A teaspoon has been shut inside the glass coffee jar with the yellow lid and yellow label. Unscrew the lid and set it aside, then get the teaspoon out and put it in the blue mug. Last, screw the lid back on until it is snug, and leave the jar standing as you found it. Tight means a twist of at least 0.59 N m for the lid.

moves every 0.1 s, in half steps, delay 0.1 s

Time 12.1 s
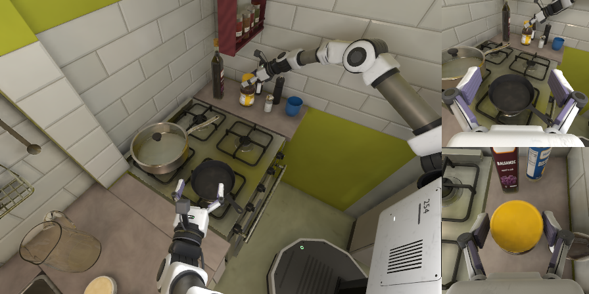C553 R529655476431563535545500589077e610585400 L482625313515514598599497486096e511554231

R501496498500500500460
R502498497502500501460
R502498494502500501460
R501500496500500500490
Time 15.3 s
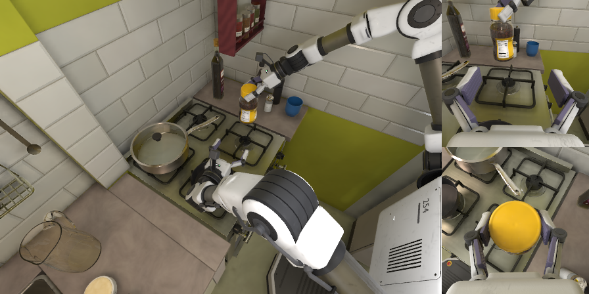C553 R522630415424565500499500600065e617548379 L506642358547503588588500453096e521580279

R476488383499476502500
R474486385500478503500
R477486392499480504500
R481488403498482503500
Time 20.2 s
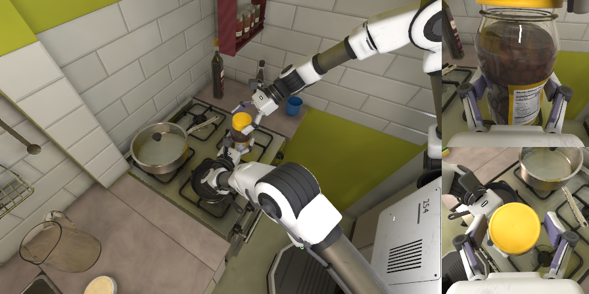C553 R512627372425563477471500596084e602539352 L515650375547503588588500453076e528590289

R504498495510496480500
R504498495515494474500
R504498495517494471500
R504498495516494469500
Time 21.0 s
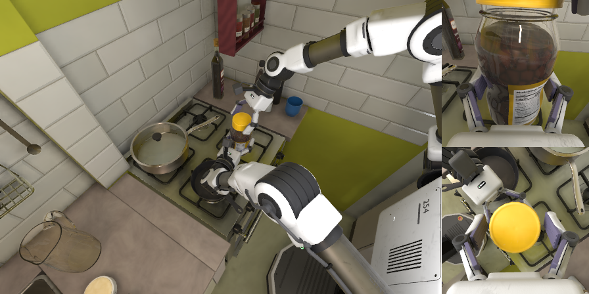C553 R512627372454588486462495592084e596540342 L515650375547503588588500453076e528590289

R505498496513492470500
R505496496513492470500
R504496498511490468500
R504496498513490467500
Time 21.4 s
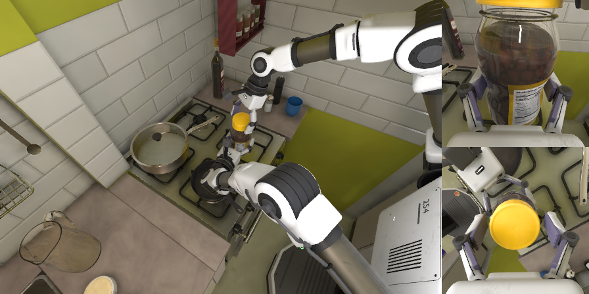C553 R513627373476597492455496589084e590544339 L515650375547503588588500453076e528590289

R506498499513492470500
R505498496509494474500
R505498496505490484500
R502498497502484491500
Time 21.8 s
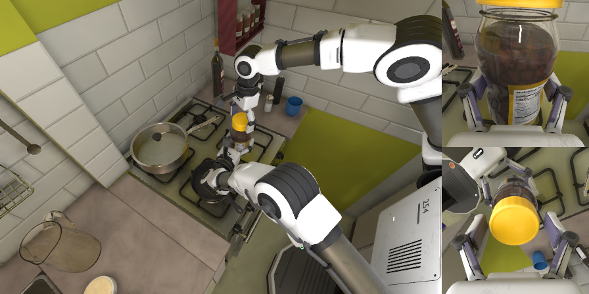C553 R514626373497600499450499586084e583549337 L515650375547503588588500453076e528590289

R502498497501484498500
hold
hold
hold
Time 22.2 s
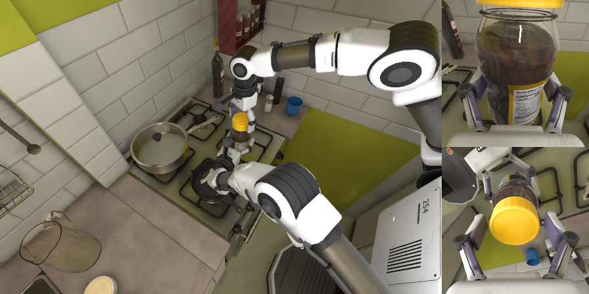C553 R514626373501600500442500581084e582551337 L515650375547503588588500453076e528590289

R504496498500500500489
R504494498500500500460
R504496498500500500460
R504498498500500500460
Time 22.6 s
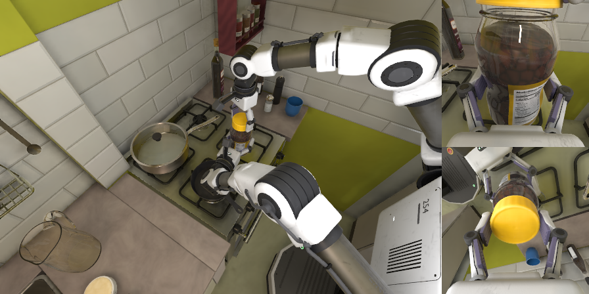C553 R514626373501600500442500581066e582551337 L515650375547503588588500453076e528590289

R502498497500500500490
R502498497500500500490
R502498497500500500490
R502498497500496500500
R502498497500476500500
R502498497500448500500 L502494497500500500500
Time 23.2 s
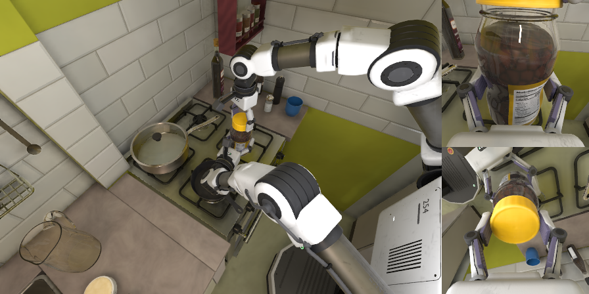C553 R514626373501600500441501581065e582551337 L515650375547503588588500453076e528590289

R502498497500420500500
R502498497500398500500
R502498497500390500500
R502498497500388500500
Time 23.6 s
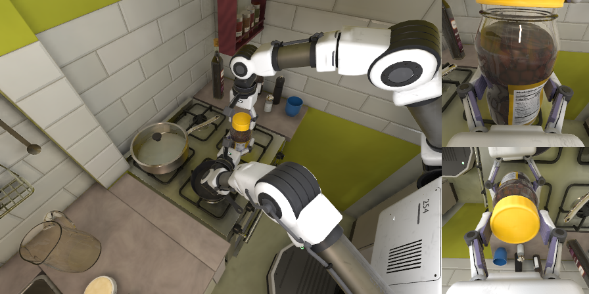C553 R514626373501600500408501540065e582551337 L515650375547503588588500453076e528590289

R504498498498386499500
R505498496498384499500
R505498496498388499500
R504498495498388499500
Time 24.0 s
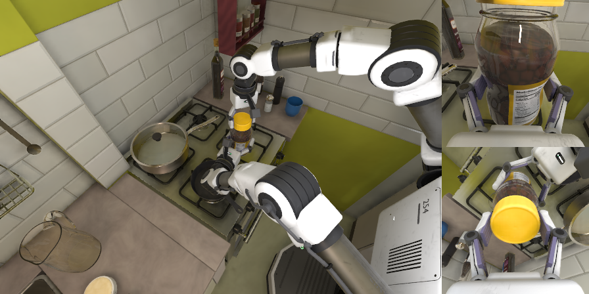C553 R514626373501600501408501460065e582550337 L515650375547504588588500453076e528590289

R502498497498388499500
R502498497498386499500
R504498495498386499500
R505498496498386499500
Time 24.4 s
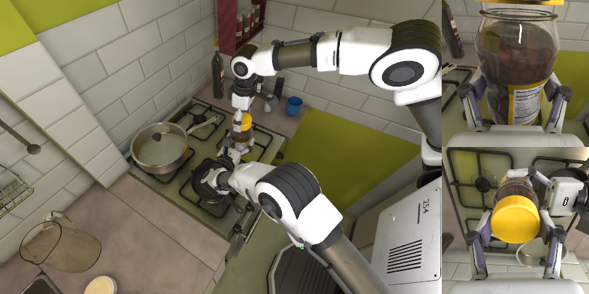C553 R514626373500600501466501406065e582550337 L515650375547504588588500453076e528590289

R505498496498386499500
R505498496500388497500
R504498495500388497500
R502498497500386497500
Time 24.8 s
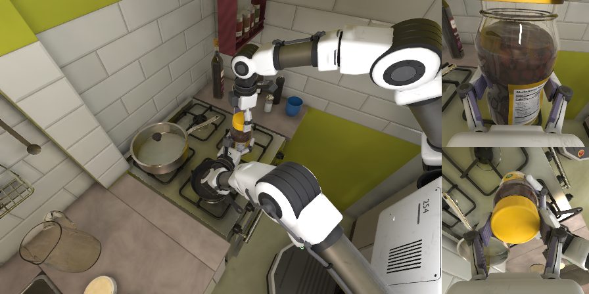C553 R514625373500600500545501411065e583550337 L515650375547504588588500453076e528590289

R502498497500386497500
R504498498500386497500
R505498496500388497500
R505498496501386498500
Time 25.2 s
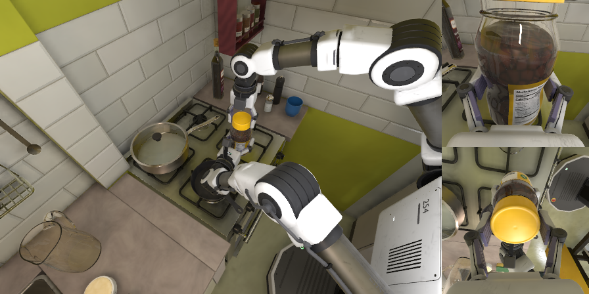C553 R514625373500600500596500472065e583550337 L515650375547503588588499453076e528590289

R505498496501386498500
R502498497501390498500
R502498497501408498500
R502500497501430498500
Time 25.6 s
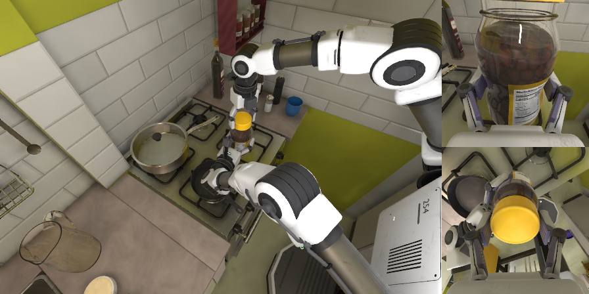C553 R514625373500600500586500551065e583550337 L515650375547503588588500453076e528590289

R502500497501460498500
hold
hold
hold
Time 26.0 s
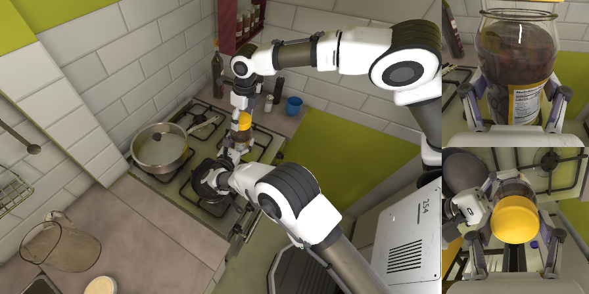C553 R514625373501600500565499576065e582550337 L515650375547503588588500453076e528590289

R504488498
R504474498
R502454497500506500500
R507444500500510500500
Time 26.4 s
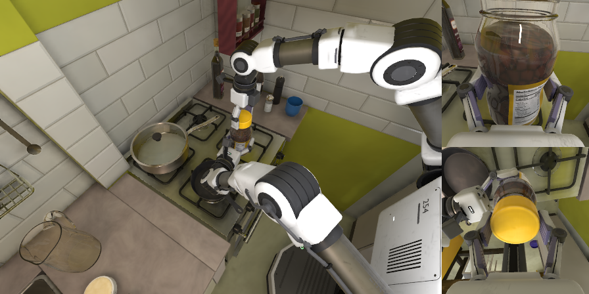C553 R514622373501600500565499576065e583550337 L515650375547503588588500453076e528590289

R530448520500516500500
R554464544500522500500
R572488560500526500500
R580510566500526500500
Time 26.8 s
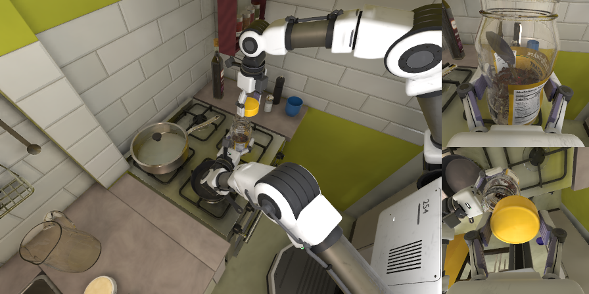C553 R521613379501600500574500567065e588545340 L515650375547503588588500453076e528590289

R578534562502526501500
R572550557503526500500
R567562554501526498500
R566566553501524498500
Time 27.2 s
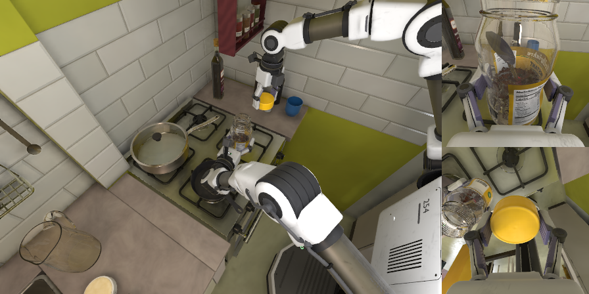C553 R537621393500600499586500552065e599541350 L515650375547503588588500453076e528590289

R566568553503524500500
R566568553503526500500
R566568553503526500500
R568568552501526498500
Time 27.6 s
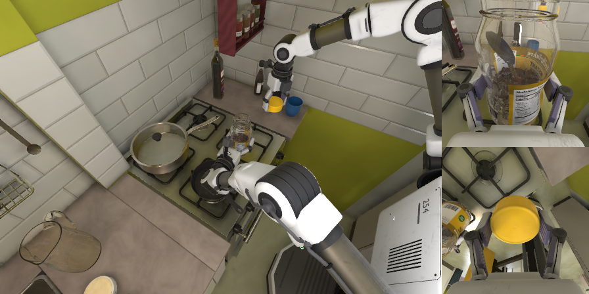C553 R550635404500600499593501536065e607542363 L515650375547503588588500453076e528590289

R567568551501524498500
R562570550503524500500
R558578546503526500500
R554584541503526500500
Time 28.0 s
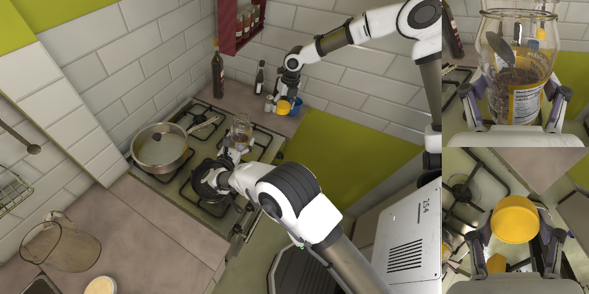C553 R563650415499600499598501519065e616548378 L515650375547503588588500453076e528590289

R548588536501526498500
R543592533501526498500
R538594529503524500500
R532592524503522500500
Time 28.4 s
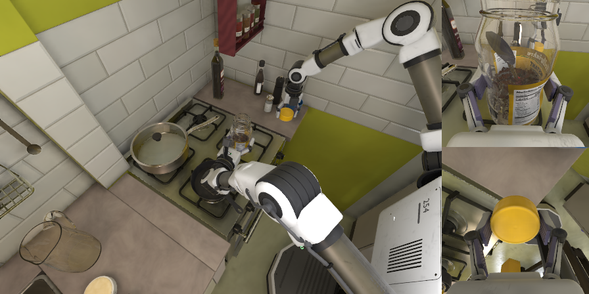C553 R572669424500600499600500500065e621559390 L515650375547503588588500453076e528590289

R522584514503514500500
R512572504503506500500
R504552498
R502534497
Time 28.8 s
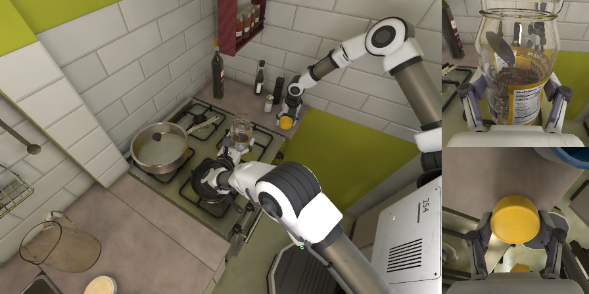C553 R576686427500600500600500492065e618570397 L515650375547503588588500453076e528590289

R502522497
R502514497
R502508497
hold
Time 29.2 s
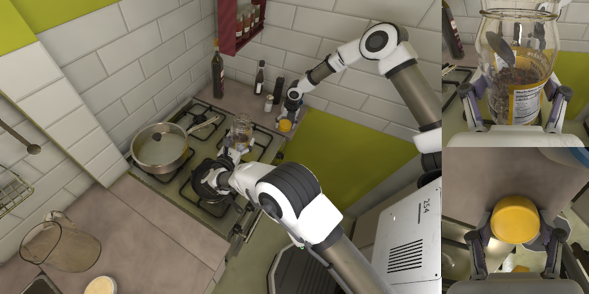C553 R576690427499600500600501492065e616573398 L515650375547503588588500453076e528590289

hold
hold
hold
R502508497501502498518
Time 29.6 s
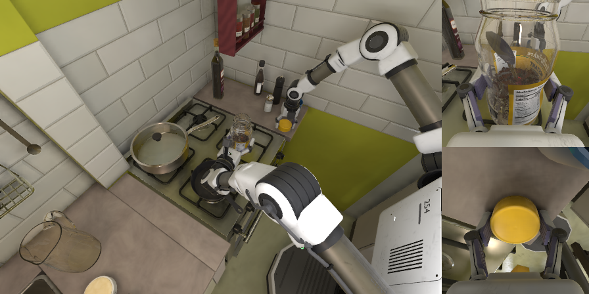C553 R576690427499600500600501492065e616574398 L515650375547503588588500453076e528590289

hold
hold
R501496496500500500500
R502492494
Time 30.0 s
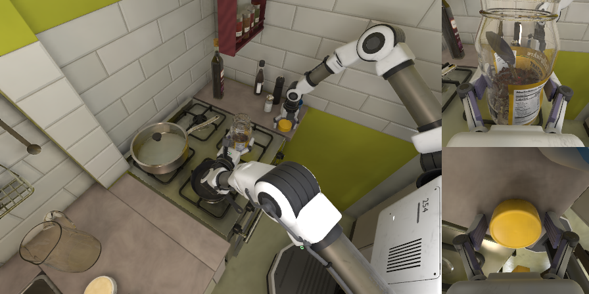C553 R576692427500600500600500491083e616574398 L515650375547503588588500453076e528590289

hold
R502490497
R501478498
R500454497
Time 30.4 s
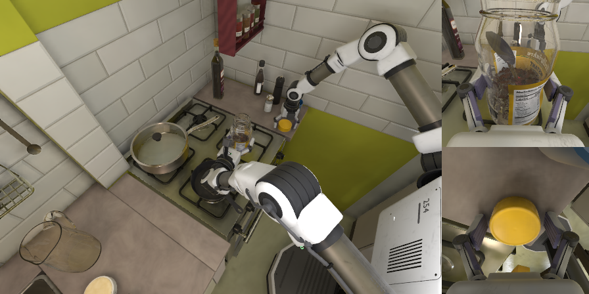C553 R576690427500600500600500491084e616574398 L515650375547503588588500453076e528590289

R499426492
R491406486500506500460
R481398475500520500460
R470398467500530500460
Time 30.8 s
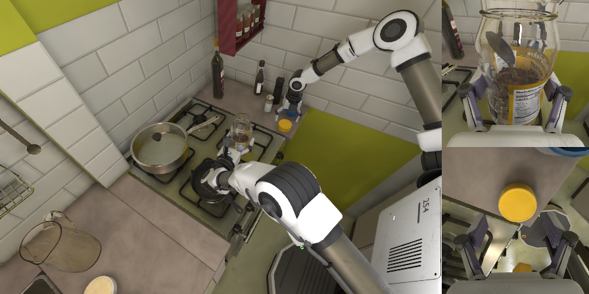C553 R574675425499600500599501488077e621565395 L515650375547503588588500453076e528590289

R461398462498532499460
R456404456498532499468
R449410451499534502500
R444416445499534502500
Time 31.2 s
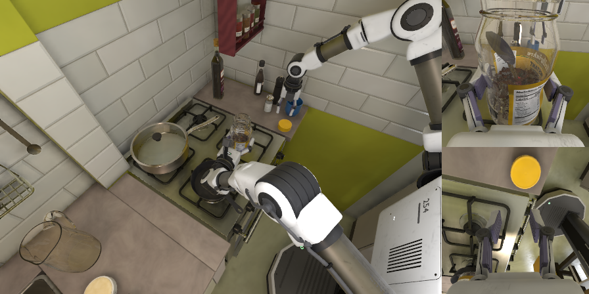C553 R566655418500600500594500466043e619553384 L515650375547503588588500453076e528590289

R438424440497534500500
R432426438497534500500
R432430438498532503500
R433430436498532503500
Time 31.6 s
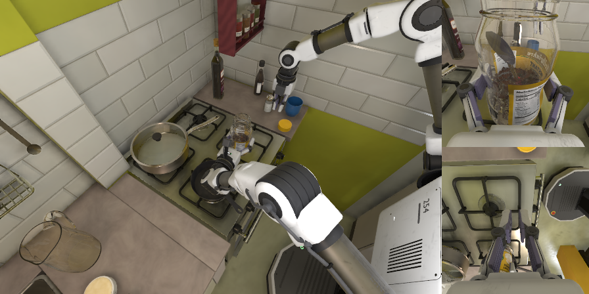C553 R552639406500600500583500444011e610544369 L515650375547503588588500453076e528590289

R434430438498534503500
R433432436497534500500
R430434434497534500500
R427442431498534503500
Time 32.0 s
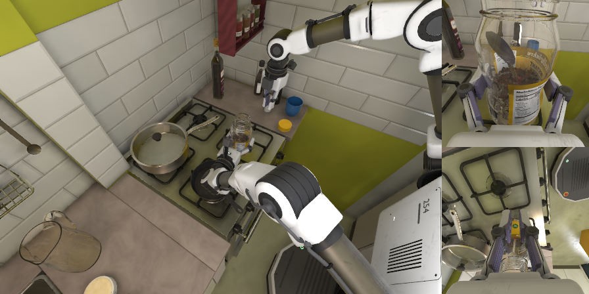C553 R539625394499600500567501426011e602541355 L515650375547503588588500453076e528590289

R422452428498534503500
R422466428497532500500
R425480430497530500500
R438490440498526503500
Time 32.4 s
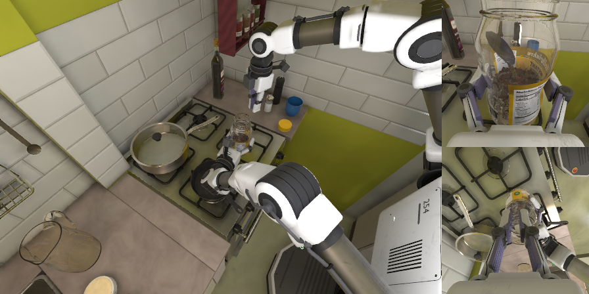C553 R523616380499600500548500412011e592543342 L515650375547503588588500453076e528590289

R457498457498518503500
R478500476499510502500
R493500490
hold
